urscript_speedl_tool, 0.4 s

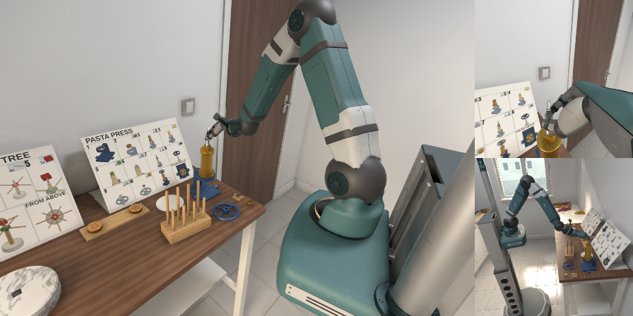R -82 387 939, -67 71 22, 11 -20 97, 3, tips 18 33 124, 18 57 125, 7 45 63. Base. Camera 1528, 4 45 89, 100 -8 0

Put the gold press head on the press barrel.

speedl(in_tool([-0.002, 0.014, 0.009, 0.10, -0.07, 0.16]), a=5)
rq_move(255)
set_thumb([0.000, 0.000, 0.000])
set_index([0.000, 0.000, 0.000])
set_middle([0.000, 0.000, 0.000])
set_base([0.000, 0.000, 0.000])
